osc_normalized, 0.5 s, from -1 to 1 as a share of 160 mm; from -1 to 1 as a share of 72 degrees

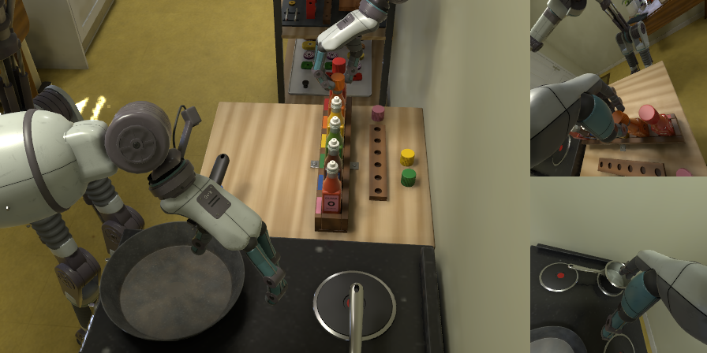R 805 -245 325, 0 0 -100, 100 0 0, 119, tips 21 -14 152, 30 130 154, 6 130 155. L 621 400 183, 8 -9 -99, 67 74 -2, 26, tips 22 -33 153, 34 -80 154, 9 -78 154. Base. Camera 1191 -673 1084, -42 56 -71, 83 55 -5

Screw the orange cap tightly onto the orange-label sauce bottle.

[0.000, 0.000, 0.000, 0.000, 0.000, 0.000, -1.00, 0.000, 0.000, 0.000, 0.000, 0.000, 0.000, 0.000, 0.000, 0.000, 0.000, -0.002, 0.037, 0.012, 0.012, 0.453, 0.35, 0.000, 0.040, 0.001, 0.001, -0.035, 0.002, -0.002, -0.060, 0.002, 0.000, 0.000, 0.000]
